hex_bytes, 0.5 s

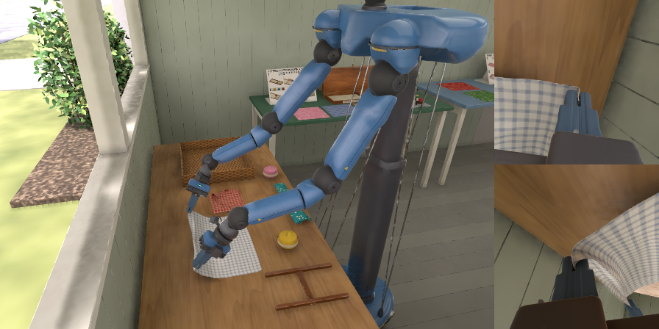R -258 845 1166, -37 68 -64, 91 40 -11, 2. L -185 845 856, -66 74 -14, -72 -67 -16, 2. Base. Camera 929, -1 48 88, 100 2 0

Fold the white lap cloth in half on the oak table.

7ED8097E77EA8087B5F848027FB7DB82580580EF41800800800
